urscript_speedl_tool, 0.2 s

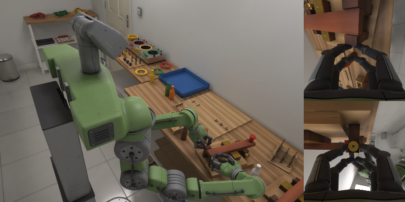R 357 853 689, -26 43 87, -95 4 -31, 27, tips 18 -22 146, 18 20 147, -18 9 144, -18 -8 143. L 316 868 803, 49 86 15, -82 51 -27, 8, tips 18 12 145, 18 -12 145, -18 -6 145, -18 4 145. Base. Camera 961, 2 59 80, 100 -4 0

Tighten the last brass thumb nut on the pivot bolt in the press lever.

speedl(in_tool([0.006, 0.036, 0.004, 0.89, 0.01, -1.91]), a=5) # right
rq_move(195) # right
set_thumb([0.000, 0.008, 0.000]) # right
set_index([0.000, -0.012, 0.000]) # right
set_middle([0.000, 0.014, 0.007]) # right
set_ring([0.000, -0.016, 0.007]) # right
speedl(in_tool([0.000, 0.000, 0.000, 0.00, 0.00, 0.00]), a=5) # left
rq_move(255) # left
set_thumb([0.000, 0.000, 0.000]) # left
set_index([0.000, 0.000, 0.000]) # left
set_middle([0.000, 0.000, 0.000]) # left
set_ring([0.000, 0.000, 0.000]) # left
set_base([0.000, 0.000, 0.00])
